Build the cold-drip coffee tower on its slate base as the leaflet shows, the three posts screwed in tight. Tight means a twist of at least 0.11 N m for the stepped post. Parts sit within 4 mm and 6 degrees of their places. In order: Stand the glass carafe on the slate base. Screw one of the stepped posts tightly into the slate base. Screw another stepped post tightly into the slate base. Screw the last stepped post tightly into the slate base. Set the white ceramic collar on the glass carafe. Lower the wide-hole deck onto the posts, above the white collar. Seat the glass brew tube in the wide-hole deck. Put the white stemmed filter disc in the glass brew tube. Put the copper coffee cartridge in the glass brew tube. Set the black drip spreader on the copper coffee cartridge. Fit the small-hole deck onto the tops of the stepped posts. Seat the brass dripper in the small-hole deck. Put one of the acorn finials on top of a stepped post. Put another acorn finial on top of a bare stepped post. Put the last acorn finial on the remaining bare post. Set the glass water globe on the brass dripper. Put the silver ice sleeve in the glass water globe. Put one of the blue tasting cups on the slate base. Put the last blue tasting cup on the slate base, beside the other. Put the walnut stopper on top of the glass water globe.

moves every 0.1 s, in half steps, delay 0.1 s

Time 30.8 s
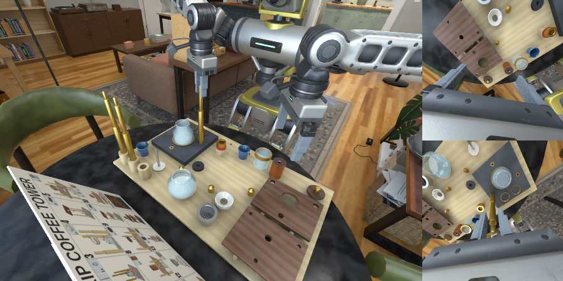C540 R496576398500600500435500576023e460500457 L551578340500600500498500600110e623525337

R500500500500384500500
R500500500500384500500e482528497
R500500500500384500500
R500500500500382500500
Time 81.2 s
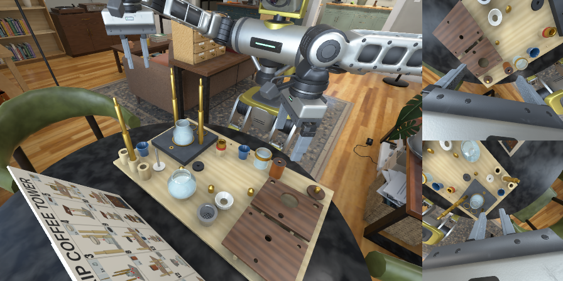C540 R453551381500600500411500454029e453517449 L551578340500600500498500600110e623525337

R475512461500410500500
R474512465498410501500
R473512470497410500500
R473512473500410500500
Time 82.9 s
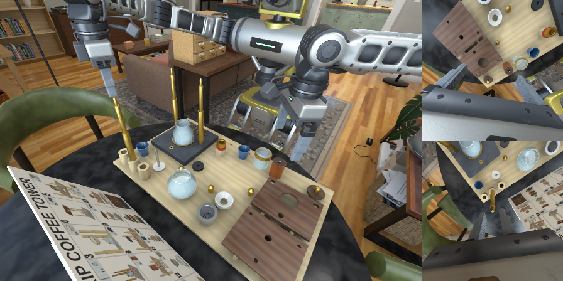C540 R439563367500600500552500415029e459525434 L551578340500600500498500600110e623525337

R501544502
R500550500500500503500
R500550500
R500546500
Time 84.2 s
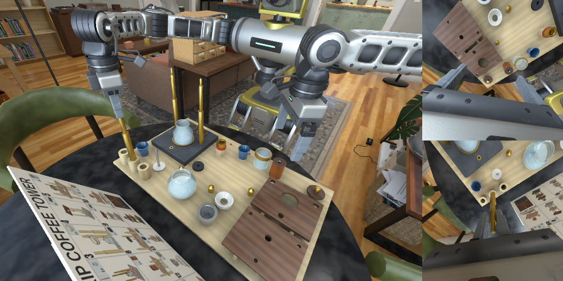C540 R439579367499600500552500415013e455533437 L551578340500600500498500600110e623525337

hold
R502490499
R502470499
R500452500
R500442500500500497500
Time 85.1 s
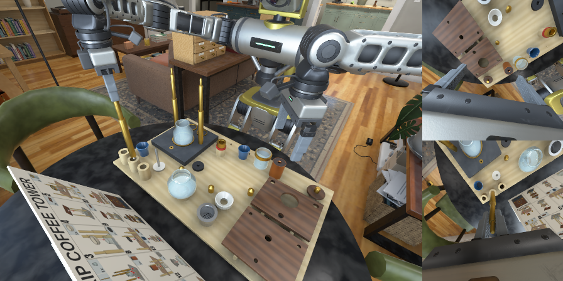C540 R440564367501600500554500416013e458525436 L551578340500600500498500600110e623525337

R544462544500448500500
R565476558500430500500
R581500560500420500500
R590528558502418499500
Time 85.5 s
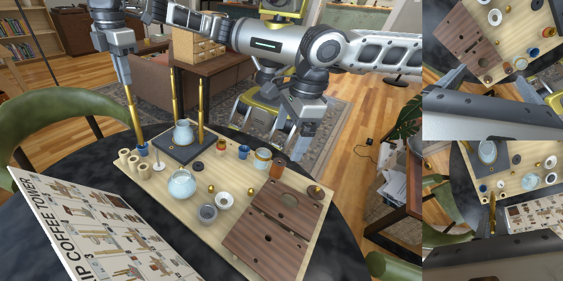C540 R451557377500600500584500446013e451522448 L551578340500600500498500600110e623525337

R583548554502424499500
R563554549502434499500
R540548537502452499500
R519540520502474499500
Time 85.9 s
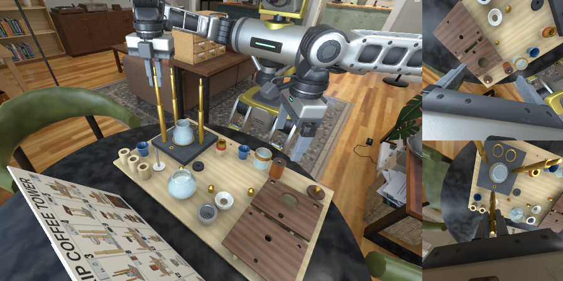C540 R466567388499600500600501495013e447528456 L551578340500600500498500600110e623525337

R506526508502490499500
R501512502
R502502499500498500500
hold
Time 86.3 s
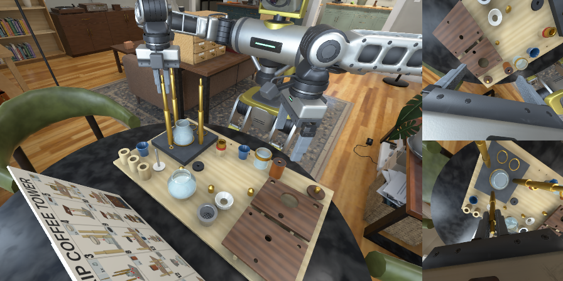C540 R468571390500600501600500503013e446530457 L551578340500600500498500600110e623525337

hold
R500502503497500500500
R501506504
R501508504
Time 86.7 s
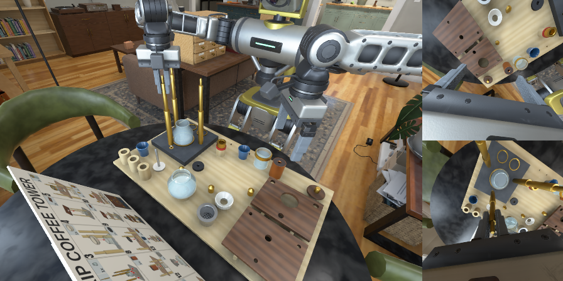C540 R468572390500600500600500503013e446531458 L551578340500600500498500600110e623525337

R501508502500508500500
R500506500500546500500e499494506
R500504500500584500500
R500502500500604500500
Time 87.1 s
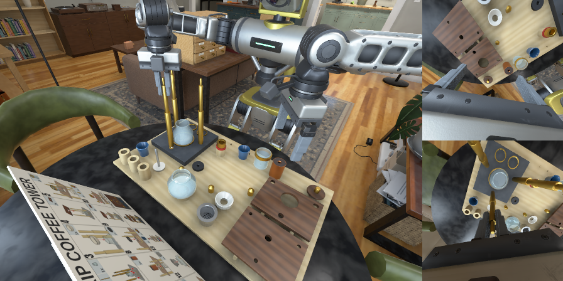C540 R468574390500600499598500481013e446530458 L551578340500600500498500600110e623525337

R500502500500608500500
R500502500500608500500e503486500
R500504500500600500500
R500502500500564500500
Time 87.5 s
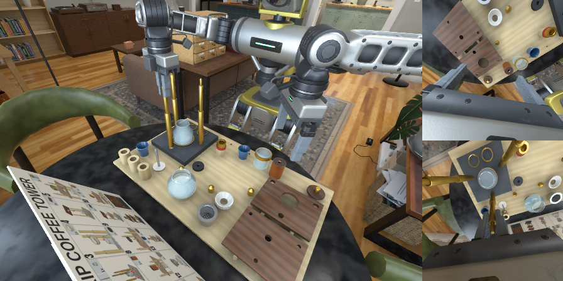C540 R468574390499600500556500417013e446528459 L551578340500600500498500600110e623525337

hold
hold
R500498500498500501500
hold
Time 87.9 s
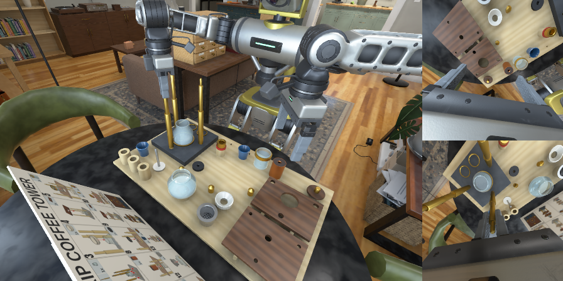C540 R468575390499600500539500408013e446528459 L551578340500600500498500600110e623525337

R500498500500500500500
R500500500
R500504500
R500508500502508499500
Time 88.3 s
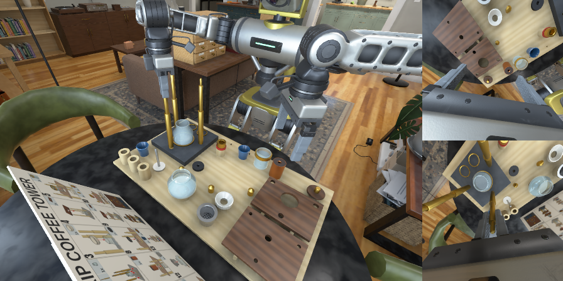C540 R468575390499600500539500408013e446528459 L551578340500600500498500600110e623525337

R500506500502550499500
R501502502500594500500
R501502502500614500500
R500502500500618500500e503488500
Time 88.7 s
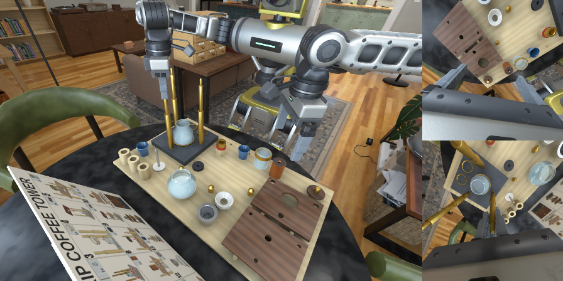C540 R468576390500600500494500400013e446528459 L551578340500600500498500600110e623525337

R500502500500618500500
R500502500500618500500
R500502500500620500500
R500502500500620500500e503486503
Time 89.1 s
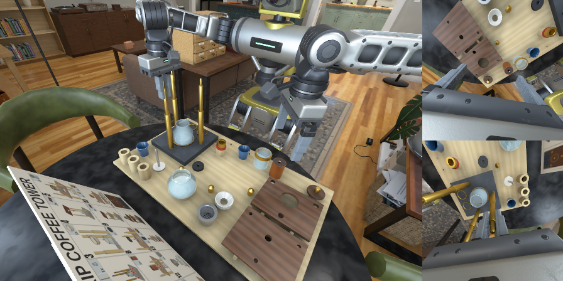C540 R468576390500600500420500440013e447526459 L551578340500600500498500600110e623525337

R500502500500618500500
R500502500500618500500
R500502500500620500500
R500502500500620500500e504484505
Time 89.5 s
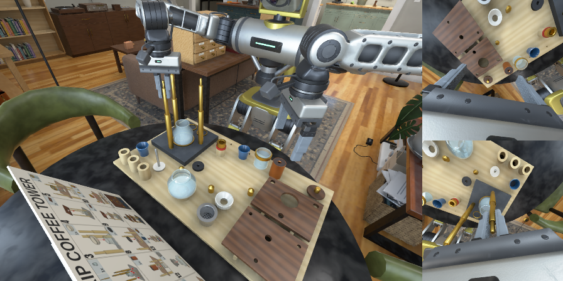C540 R468576390500600500403500524013e447523459 L551578340500600500498500600110e623525337

R500502500500618500500
R500502500500618500500
R500502500500620500500
R500502500500620500500e505482503
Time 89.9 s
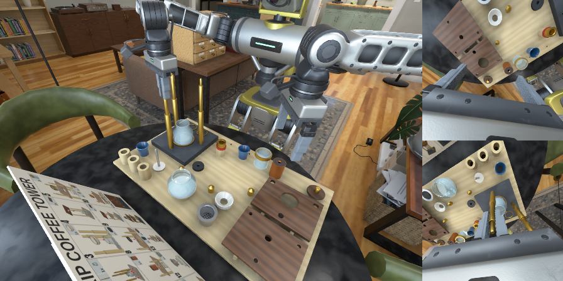C540 R468576390500600500456500590013e448520460 L551578340500600500498500600110e623525337

R500502500500618500500
R500502500500618500500
R500502500500620500500
R500502500500612500500
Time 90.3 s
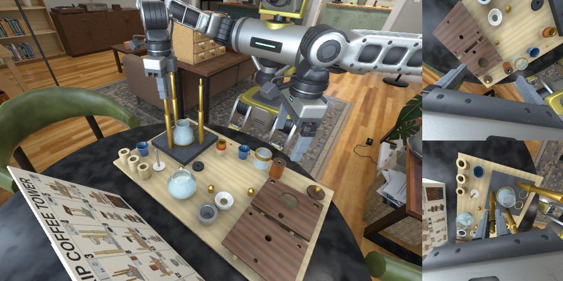C540 R468576390500600500541500591013e449517460 L551578340500600500498500600110e623525337

R500502500500570500500
R500502500500526500500
hold
hold
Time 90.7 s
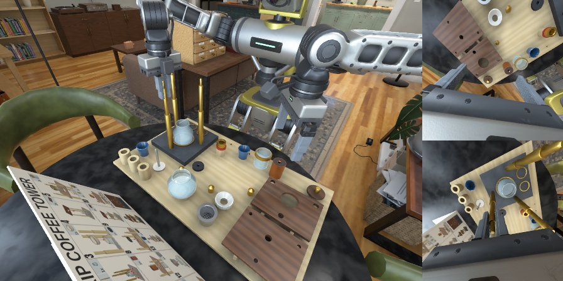C540 R468576390500600500576500566013e450516460 L551578340500600500498500600110e623525337

R500504500500498500514
R500504500500490500510
R500502500500450500500e500502500
R500498500500408500500
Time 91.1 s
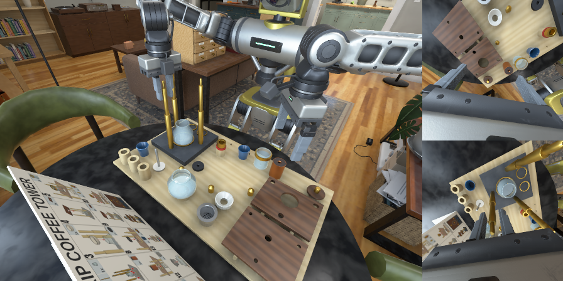C540 R468576390500600500571500571023e450516460 L551578340500600500498500600110e623525337

R500498500500388500500
R498500501500384500500
R498500501498382501500
R500500500498382501500e496510501
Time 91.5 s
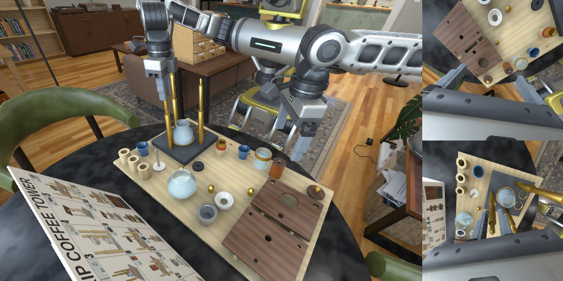C540 R468576391500600500497500600023e448520460 L551578340500600500498500600110e623525337

R502500499500384500500
R502500499500384500500
R500500500500384500500
R498500501500384500500
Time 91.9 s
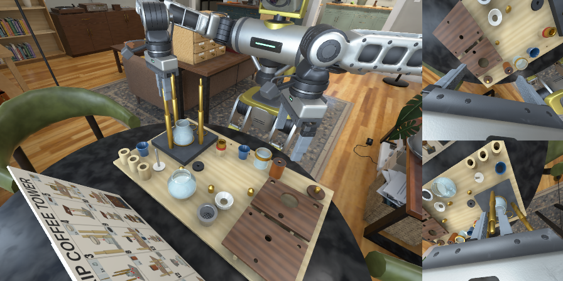C540 R468576390500600500422500563023e447523460 L551578340500600500498500600110e623525337

R498500501500384500500e497510500
R500502500500382500500
R500500500500382500500
R500500500500384500500
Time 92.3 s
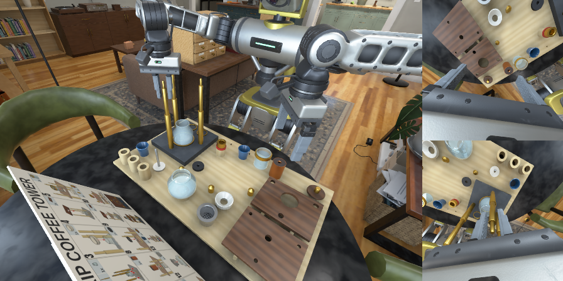C540 R468576391500600500402500481023e447525459 L551578340500600500498500600110e623525337

R500500500500384500500e499508498
R500500500500384500500
R500500500500384500500
R500500500500382500500
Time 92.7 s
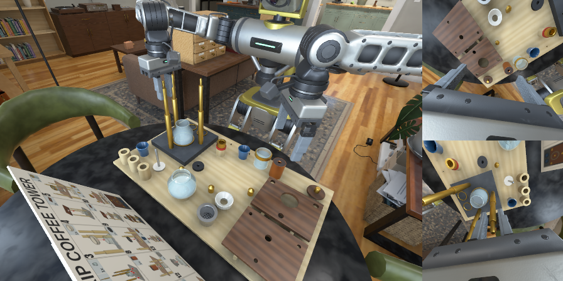C540 R468576391500600500450500414023e446528459 L551578340500600500498500600110e623525337

R500500500500382500500e499506498
R500500500500384500500
R500502500500384500500
R500502500500384500500
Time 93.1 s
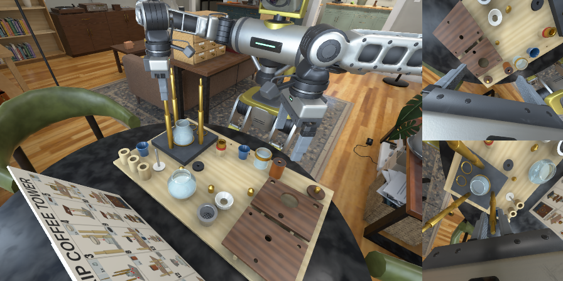C540 R468576391500600500533500406023e446530459 L551578340500600500498500600110e623525337

R500500500500384500500
R500500500500382500500e500502497
R500500500500382500500
R500500500500392500500
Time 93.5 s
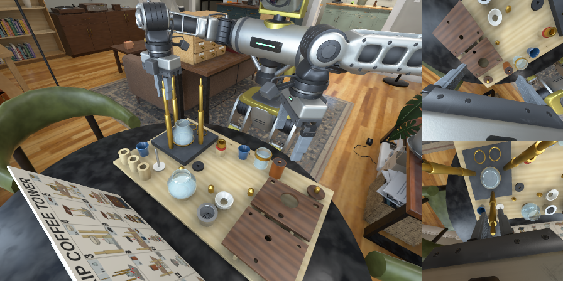C540 R468576391500600500593500464023e446531459 L551578340500600500498500600110e623525337

R500500500501432502500
R499500498501474502477
R502500499500496500500
R500500500
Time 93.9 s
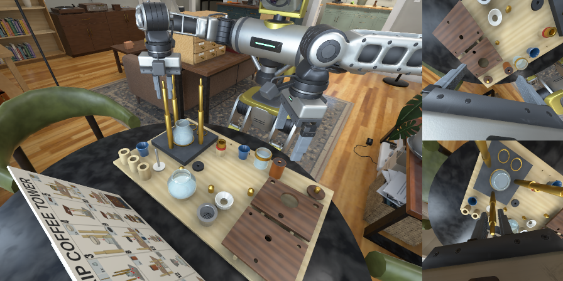C540 R468576390499600500600501505013e446532458 L551578340500600500498500600110e623525337

hold
R500500500500508500500
R500500500500548500500
R500500500500592500500
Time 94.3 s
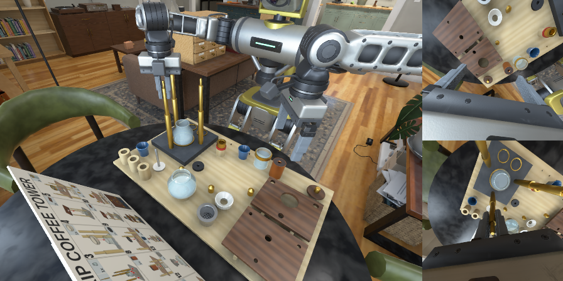C540 R468576390500600500600500498013e446532458 L551578340500600500498500600110e623525337

R500500500500612500500e501488504
R500500500500616500500
R500500500500616500500
R500500500500616500500
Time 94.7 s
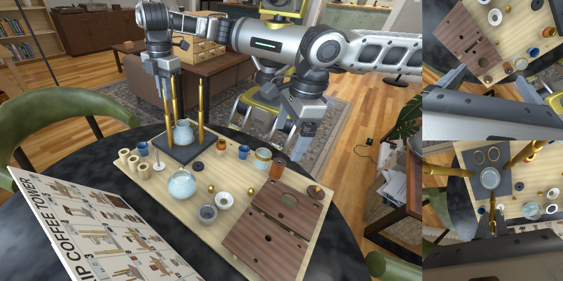C540 R468576390500600500567500426013e446530458 L551578340500600500498500600110e623525337

R500500500500618500500
R500500500500618500500e503486503
R500500500500616500500
R500500500500616500500
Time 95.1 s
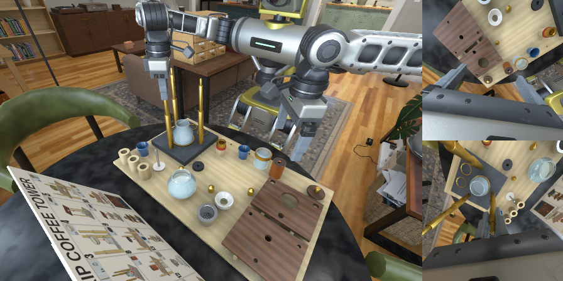C540 R468576390500600500487500401013e446528459 L551578340500600500498500600110e623525337

R500500500500616500500
R500500500500618500500e503486503
R500500500500618500500
R500500500500616500500
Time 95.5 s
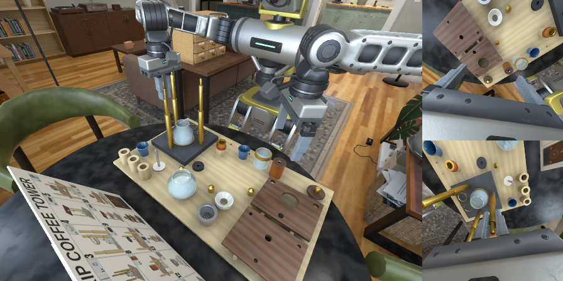C540 R468576390500600500416500445013e447526459 L551578340500600500498500600110e623525337

R500500500500616500500
R501500502500616500500e504484502
R501500502500616500500
R500500500500618500500
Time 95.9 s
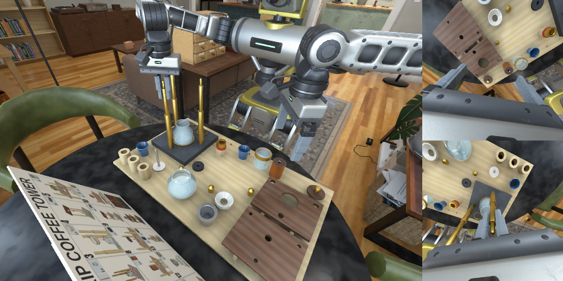C540 R468576390500600500404500527013e447523460 L551578340500600500498500600110e623525337

R500500500500618500500
R500500500500616500500
R501500502500616500500e506482501
R500500500500616500500
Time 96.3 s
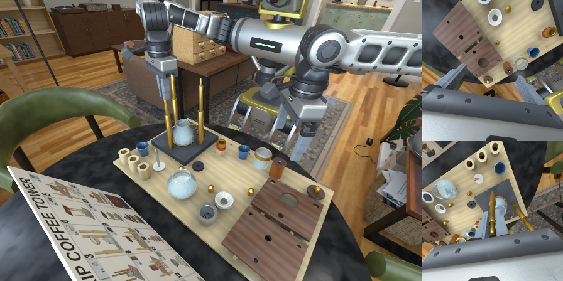C540 R468576390500600500458500591013e448520460 L551578340500600500498500600110e623525337

R500500500500618500500
R500500500500618500500
R500500500500616500500e507480502
R500500500500608500500
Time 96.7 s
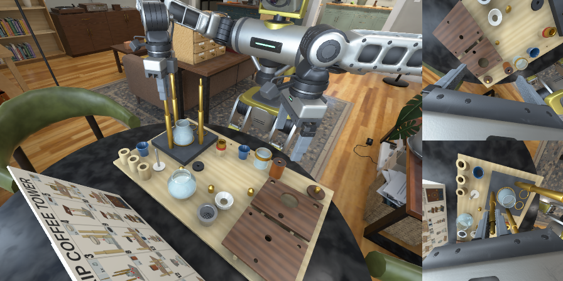C540 R468576390500600500542500591013e449517460 L551578340500600500498500600110e623525337

R500500500500570500500
hold
hold
hold
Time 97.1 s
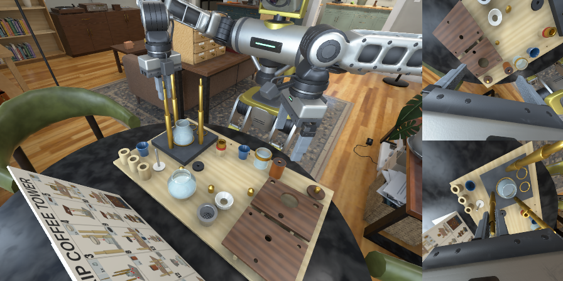C540 R468576390500600500575500566013e450515460 L551578340500600500498500600110e623525337

R500500500500500500515
R500500500499494498510
R500500500499454498500
R500500500500410500500
